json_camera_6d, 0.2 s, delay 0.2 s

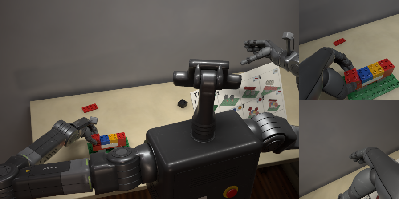R 344 -167 1557, -88 14 45, 27 -64 72, 96, tips 15 -12 123, 21 106 124, 4 106 125, -13 107 122, -28 104 102. L -208 143 1639, 42 57 71, 20 70 -69, 25, tips 13 -26 124, 23 -65 125, 8 -67 126, -10 -43 56, -22 -42 51. Base. Camera 1297, 3 -74 -67
{"right": {"position": [0.344, -0.167, 1.557], "rotation": [-0.390, -0.756, -0.526, 0.265, -0.639, 0.722], "gripper": 0.096, "thumb": [0.015, -0.012, 0.123], "index": [0.021, 0.106, 0.124], "middle": [0.004, 0.106, 0.125], "ring": [-0.013, 0.107, 0.122], "little": [-0.028, 0.104, 0.102]}, "left": {"position": [-0.208, 0.143, 1.639], "rotation": [0.884, -0.432, -0.179, 0.203, 0.699, -0.685], "gripper": 0.025, "thumb": [0.013, -0.026, 0.124], "index": [0.023, -0.065, 0.125], "middle": [0.008, -0.067, 0.126], "ring": [-0.010, -0.043, 0.056], "little": [-0.022, -0.042, 0.051]}, "base": [0.000, 0.000, 0.000]}

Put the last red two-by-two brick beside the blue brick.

{"right": {"position": [0.344, -0.167, 1.558], "rotation": [-0.389, -0.757, -0.525, 0.265, -0.638, 0.723], "gripper": 0.096, "thumb": [0.015, -0.012, 0.123], "index": [0.021, 0.106, 0.124], "middle": [0.004, 0.106, 0.125], "ring": [-0.013, 0.107, 0.122], "little": [-0.028, 0.104, 0.102]}, "left": {"position": [-0.207, 0.150, 1.646], "rotation": [0.884, -0.433, -0.175, 0.203, 0.694, -0.690], "gripper": 0.010, "thumb": [0.019, -0.067, 0.106], "index": [0.021, -0.045, 0.117], "middle": [0.005, -0.042, 0.114], "ring": [-0.010, -0.043, 0.056], "little": [-0.021, -0.041, 0.052]}, "base": [0.000, 0.000, 0.000]}
